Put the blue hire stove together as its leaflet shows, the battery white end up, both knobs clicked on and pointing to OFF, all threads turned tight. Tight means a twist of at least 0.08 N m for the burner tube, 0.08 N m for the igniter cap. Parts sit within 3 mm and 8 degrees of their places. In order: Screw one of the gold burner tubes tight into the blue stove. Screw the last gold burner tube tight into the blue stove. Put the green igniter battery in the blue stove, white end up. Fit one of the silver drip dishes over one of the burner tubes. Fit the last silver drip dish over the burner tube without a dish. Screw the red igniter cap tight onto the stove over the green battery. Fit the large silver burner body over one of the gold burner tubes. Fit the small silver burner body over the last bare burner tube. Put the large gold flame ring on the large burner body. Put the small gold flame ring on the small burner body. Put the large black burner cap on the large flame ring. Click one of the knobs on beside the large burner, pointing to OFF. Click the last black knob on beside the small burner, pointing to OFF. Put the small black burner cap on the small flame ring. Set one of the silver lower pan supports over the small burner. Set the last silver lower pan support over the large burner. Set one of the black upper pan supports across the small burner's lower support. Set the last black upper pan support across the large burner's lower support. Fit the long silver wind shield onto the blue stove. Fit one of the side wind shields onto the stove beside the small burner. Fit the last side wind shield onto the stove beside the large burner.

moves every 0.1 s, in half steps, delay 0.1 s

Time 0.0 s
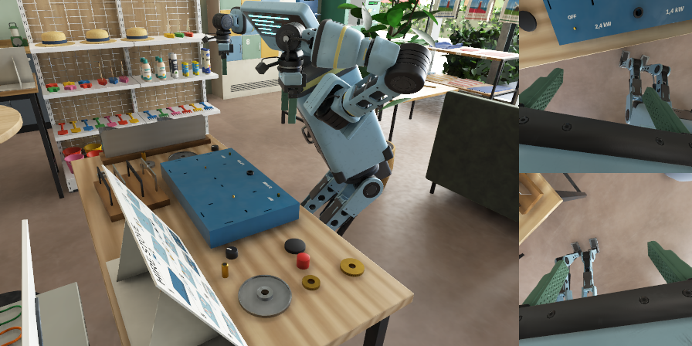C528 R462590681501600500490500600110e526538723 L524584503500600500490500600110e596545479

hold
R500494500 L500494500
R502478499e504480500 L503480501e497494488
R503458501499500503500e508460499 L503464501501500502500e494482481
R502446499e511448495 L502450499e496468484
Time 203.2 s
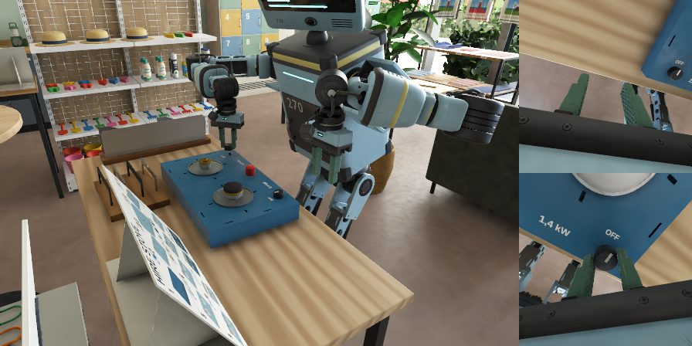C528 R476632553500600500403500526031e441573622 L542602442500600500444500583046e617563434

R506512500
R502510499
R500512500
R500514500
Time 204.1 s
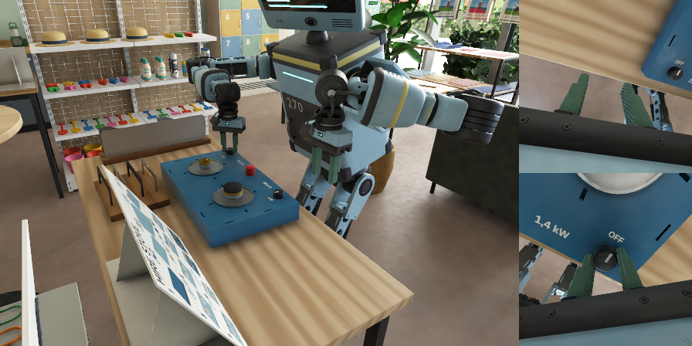C528 R477635553500600500403500525031e441576622 L542602442500600500444500583046e617563434

R500514500
R500512500
R500516500
R500520500
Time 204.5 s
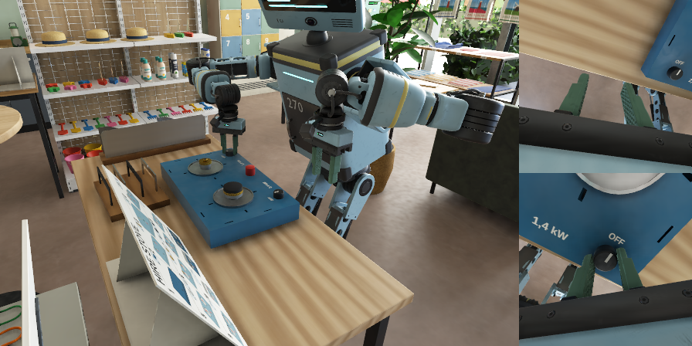C528 R477637553500600500403500525031e441576622 L542602442500600500444500583046e617562434

hold
R501518502
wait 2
R501512502
R501506502
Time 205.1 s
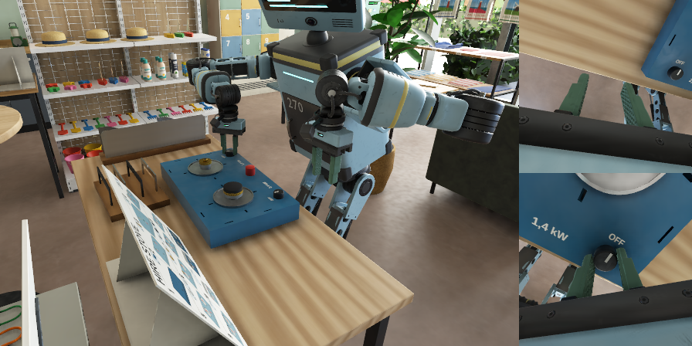C528 R477637553500600500403500525031e441577622 L542603442500600500444500583046e617563434

R501502502
R501496502
hold
hold
R501496502500500500515
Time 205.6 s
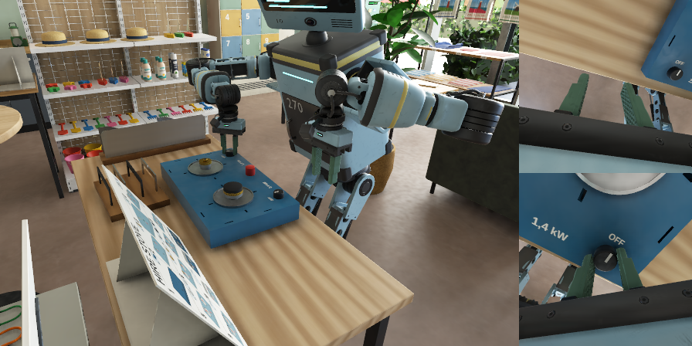C528 R476637553500600500403500525031e441577622 L542602442500600500444500583046e617563434

hold
hold
R500498500
R499486498e498486496
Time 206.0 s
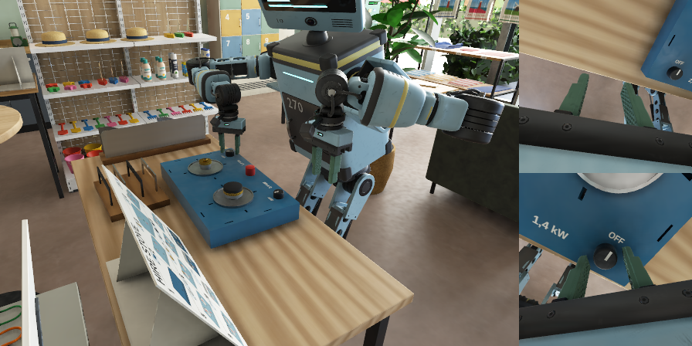C528 R477636553500600500403500525046e441576622 L542602442500600500444500583046e617563434

R499464498e498472496
R485452489500498500503
R460450471500494500500
R437464457502492499503
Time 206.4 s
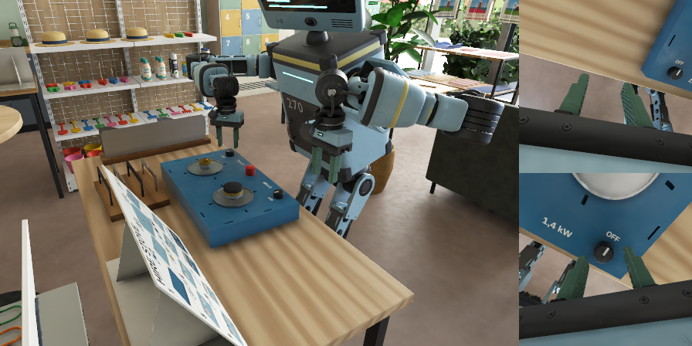C528 R472627550500600500403500523049e441570621 L542602442500600500444500583046e617563434

R425484449502490499500
R422498448500490500503
R420500447498490501500
R419500445499490503503e504496462
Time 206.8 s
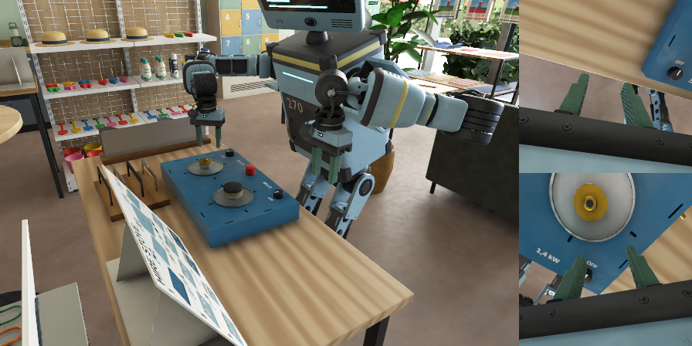C528 R455625538501600500401501516055e441570615 L542602442500600500444500583046e617563434

R419502445499490503500e505494455
R421502446501490502504e508498451
R419500445501490502500e511500443
R419500445498490501503e514500440
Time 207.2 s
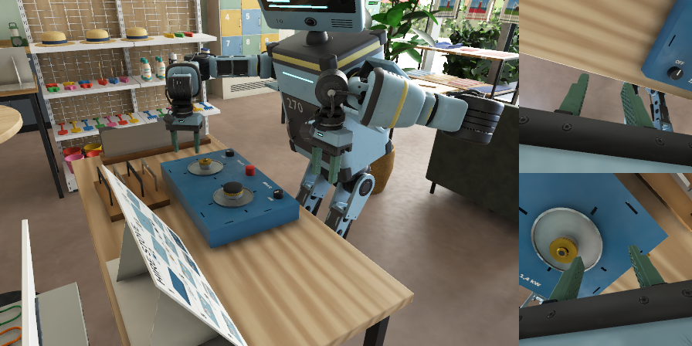C528 R438625526501600501400501508062e443569603 L542602442500600500444500583046e617563434

R422502448498490501500
R434502456499492503500
R452500468499494503500
R471500482
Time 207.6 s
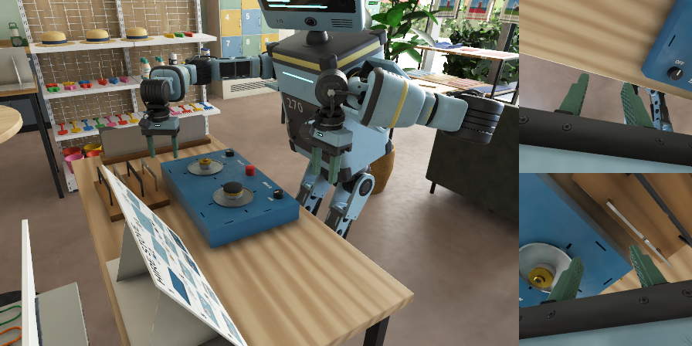C528 R424625517501600500400501502065e447570591 L542602442500600500444500583046e617563434

R488502492
hold
R500500500501500502500
hold
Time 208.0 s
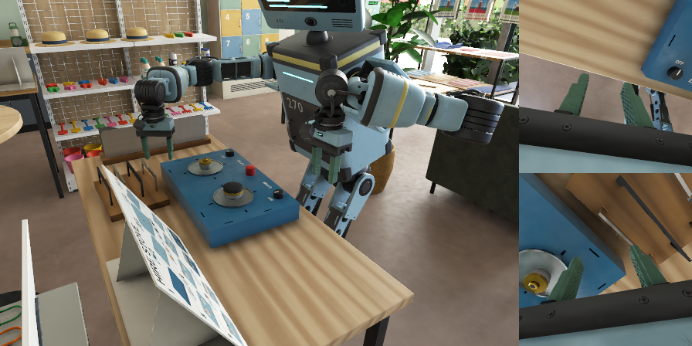C528 R422625516500600500400500501065e447570589 L542602442500600500444500583046e617563434

B501501500
B504505500
B507511500
B510516501
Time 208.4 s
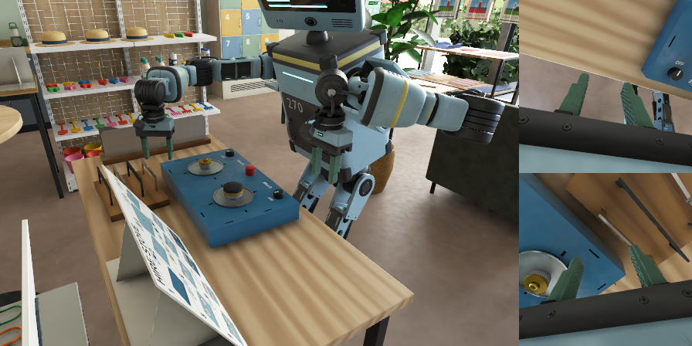C528 R422625513500600500400500501065e447570586 L542602440500600500444500583046e617563432

B514521501
B517526501
B519529500
B521532501
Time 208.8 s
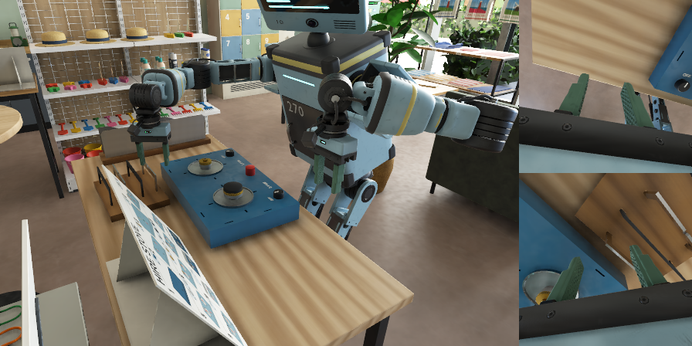C528 R421625500500600500400500501065e446570573 L542602426500600500444500583046e617563419

B522534501
B522535501
B523535501
B523535501
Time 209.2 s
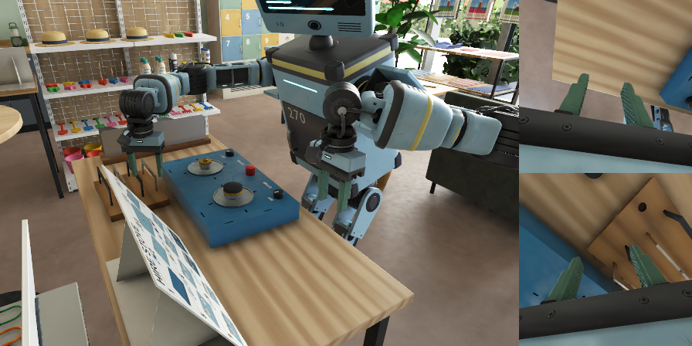C528 R421625481500600500400500501065e446570554 L542602407500600500443500582046e616563401

B521533501
B519530500
B518527500
B516524501
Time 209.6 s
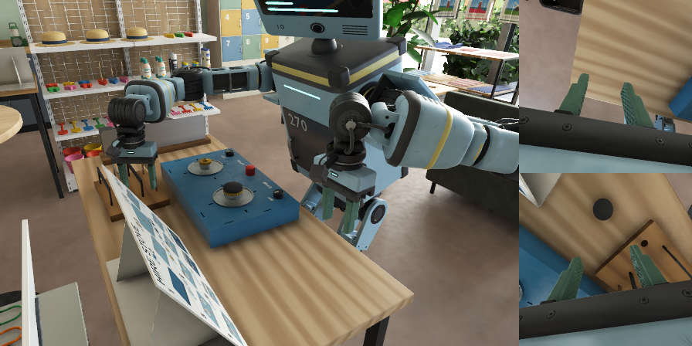C528 R421625464500600500400500501065e445570537 L541602391500600500443500582046e616563384

B512519501
B509514500
B505508500
hold
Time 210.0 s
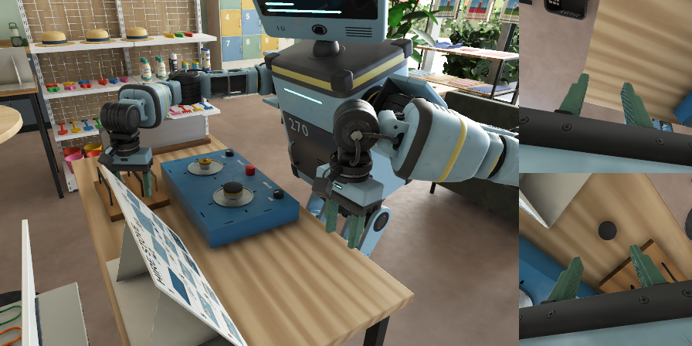C528 R420625456500600500400500500065e445570529 L541603383500600500443500582046e616563377

hold
hold
hold
hold
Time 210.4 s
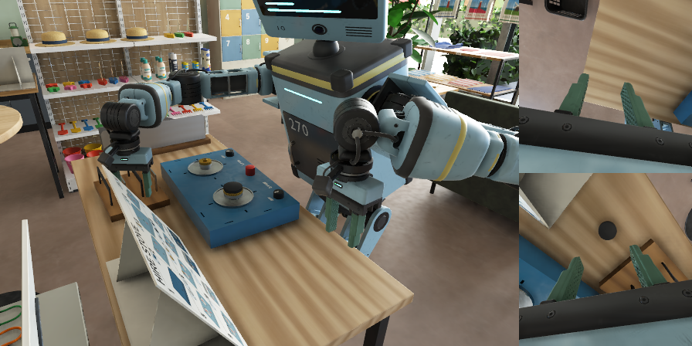C528 R420625456500600500400500500065e445570530 L541602384500600500443500582046e616563377

R499524498
R496550500
R495576498500502500500
R494586496
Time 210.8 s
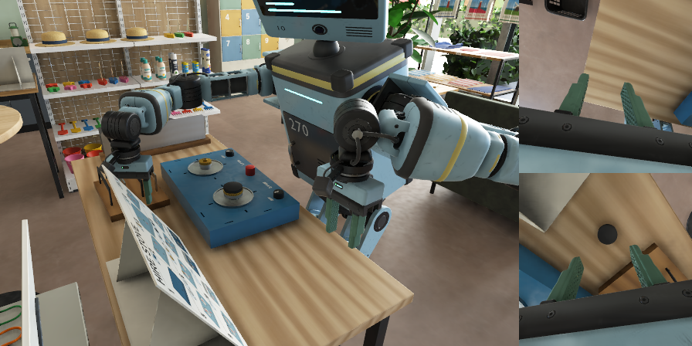C528 R420635456500600500400500501065e445575529 L541602383500600500443500582046e616563377

R497576497
R496552500
R498528501
hold
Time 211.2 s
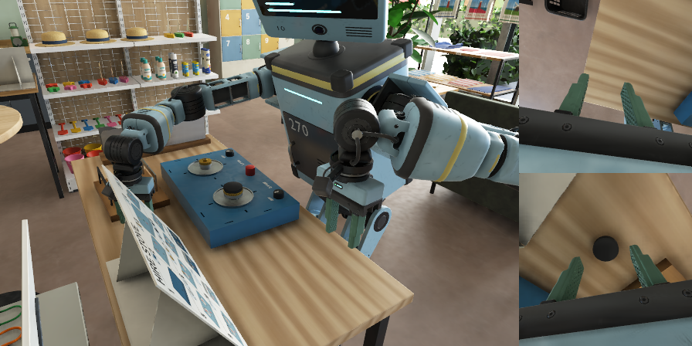C528 R419647455500600500400500501065e447582527 L541602383500600500443500582046e616563377

hold
hold
R502514499
R502528499
R502532499
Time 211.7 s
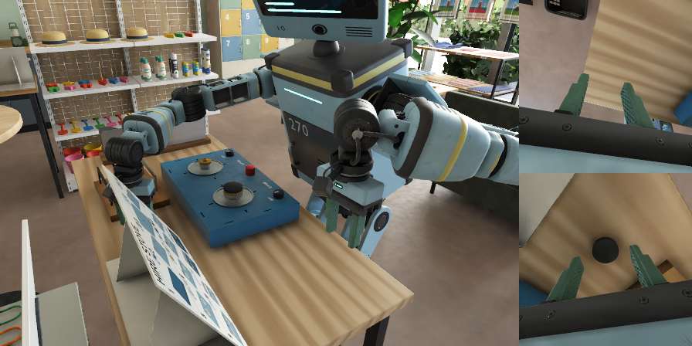C528 R419649455500600500400500501065e447584527 L541602383500600500443500582046e616563377

R500524500e503504497
R499514503
hold
R500500500
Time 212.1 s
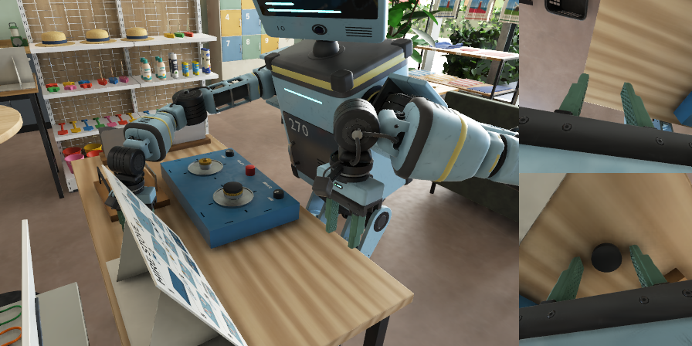C528 R419654455500600500400500501065e448584526 L541602383500600500443500582046e616563377

R500500500500500500460
R500500500500500500460
R500500500500500500460
R500500500500500500460
